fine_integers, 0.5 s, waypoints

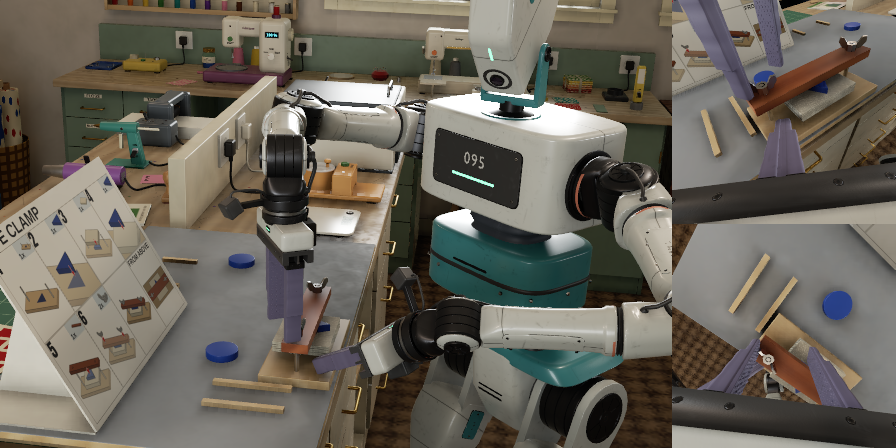R 533 8 120, -1 0 -100, -27 -96 0, 71. L 496 62 62, 24 -82 -52, -96 -28 -1, 0. Base. Camera 1240 1056 732, -57 -75 -34, -80 60 3
53323,844,12033,-31081,4321,143,7130,49559,6205,6238,18561,-13982,10496,0,0,0,0

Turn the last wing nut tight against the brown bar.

50313,-2674,11936,-31069,4346,69,7110,49437,6262,5554,18663,-14052,10297,0,6,-16,-6
